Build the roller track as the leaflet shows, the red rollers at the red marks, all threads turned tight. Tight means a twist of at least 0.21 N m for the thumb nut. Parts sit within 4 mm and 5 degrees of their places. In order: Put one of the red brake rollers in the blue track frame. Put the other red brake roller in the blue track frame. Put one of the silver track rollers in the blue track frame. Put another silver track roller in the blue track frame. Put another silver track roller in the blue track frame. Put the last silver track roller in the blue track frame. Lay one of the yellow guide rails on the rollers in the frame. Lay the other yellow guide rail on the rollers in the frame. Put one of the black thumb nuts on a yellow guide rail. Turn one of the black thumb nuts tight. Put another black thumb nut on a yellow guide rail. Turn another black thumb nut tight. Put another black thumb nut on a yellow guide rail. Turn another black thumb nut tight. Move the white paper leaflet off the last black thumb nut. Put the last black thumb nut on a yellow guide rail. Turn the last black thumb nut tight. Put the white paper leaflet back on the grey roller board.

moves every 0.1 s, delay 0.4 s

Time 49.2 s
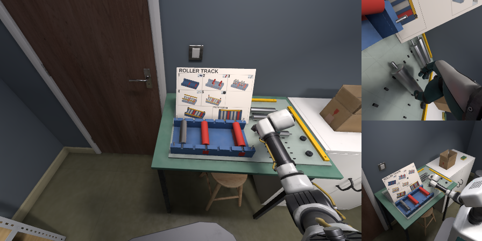C545 R625646382553585501506495600041t515519624i524575626m507575625r490540566l479539560e588614279

R499511499
R499511499
R499506500
hold
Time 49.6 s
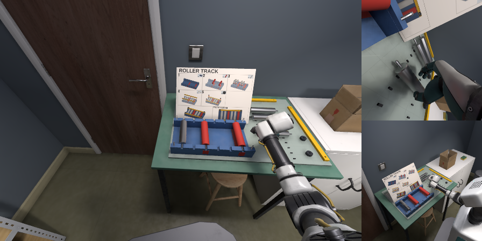C545 R625650382553585501506495600046t515516624i524577626m507577625r490540566l479539560e587615279

hold
hold
Rt500512500i500488500m500488500
hold
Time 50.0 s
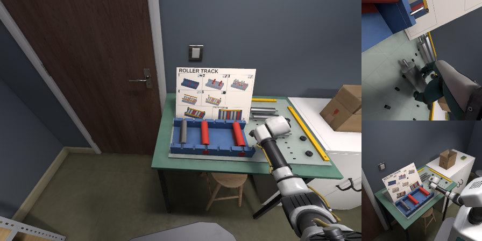C545 R625654382553585501506495600046t515516624i524577626m507577625r490540566l479539560e585616279

Rt500508500i500492500m500492500
Rt501508498i499498499m499497498r500500499l500500499
Rt502522493i498492497m499492496r500500497l500500497
Rt503534487i498485495m499486493l501500497
R499492499m499485494r500500497
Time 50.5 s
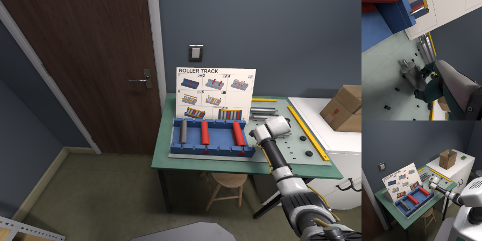C545 R625654382553585501506495600032t515523625i524569626m507570626r490540566l479539560e585616279

R499482499t503533487i498482494m499482493r500500497l501501497
R497471499500499500500
R494464500500497500500r500500497
R486465501499492499500r500501497l500500498
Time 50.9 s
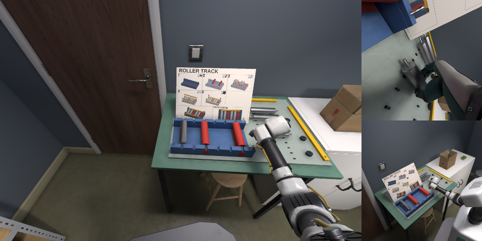C545 R625654382553585501506495600029t515525624i524569625m506570625r490540563l479539557e585616279

R477470502497487499500
R470478502496483498500t502532488i497483495m500483494r500501497l500500498
R466482502497481498500
R464487501498481498500
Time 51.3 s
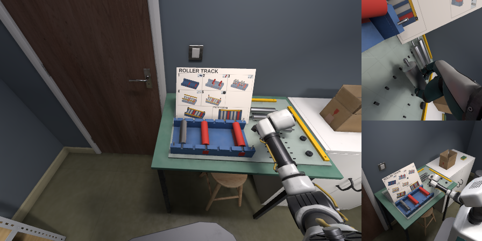C545 R624643382553584502503495600029t515525624i524569625m505569625r490540560l479540555e589614278

R461489500499481497500t502531489m500484494r500501499l500501499
R460492499499481497500
R457492499499481498500
R454492498500481498500t502530489i499484495r499501499l500501499
